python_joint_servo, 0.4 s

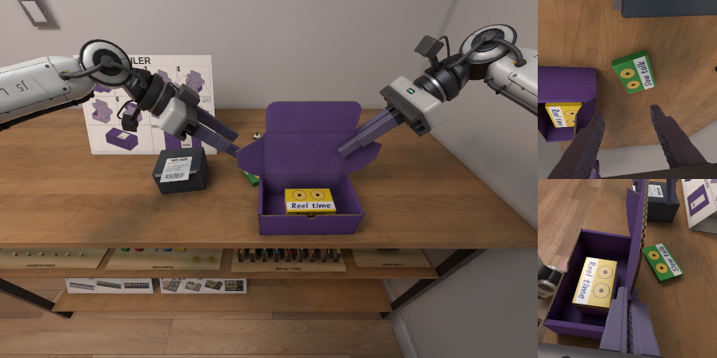R joints 88 39 -73 68 -56 86 -65, 550 -120 154, -8 70 -71, 99 12 0, 2. L joints 98 54 -91 95 -65 55 -31, 561 131 143, 30 -64 -71, 92 40 3, 62. Torso joints 283. Base. Head 6 43. Camera 153 8 418, 73 7 -68, 10 -99 0
right.servo_j([1.540, 0.675, -1.270, 1.184, -0.986, 1.495, -1.133])
right.gripper.move(0.002)
left.servo_j([1.713, 0.940, -1.581, 1.664, -1.133, 0.955, -0.541])
left.gripper.move(0.062)
torso.move(0.283)
base.move(0.000, 0.000, 0.000)
head.move(0.101, 0.749)

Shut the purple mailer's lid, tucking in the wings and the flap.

right.servo_j([1.543, 0.674, -1.268, 1.182, -0.985, 1.498, -1.134])
right.gripper.move(0.000)
left.servo_j([1.733, 0.905, -1.578, 1.708, -1.050, 0.993, -0.673])
torso.move(0.281)
